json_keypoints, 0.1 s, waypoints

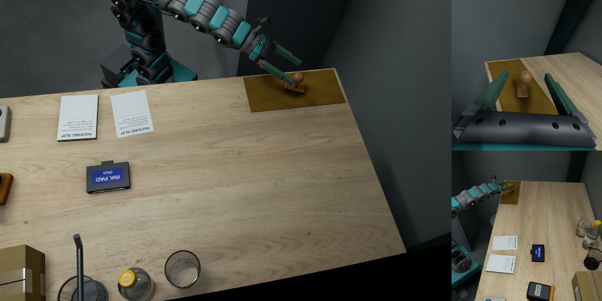R 619 36 983, 93 19 -31, 24 -96 13, 80. Camera 806 -684 1808, -21 41 -89, 81 58 7
{"arm": {"points": [507.1, 12.9, 1020.3, 606.8, 83.7, 976.4, 630.9, -12.2, 989.8]}}

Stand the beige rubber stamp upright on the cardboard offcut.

{"arm": {"points": [472.4, 6.8, 1042.2, 572.7, 77.7, 999.7, 596.6, -18.3, 1013.3]}}
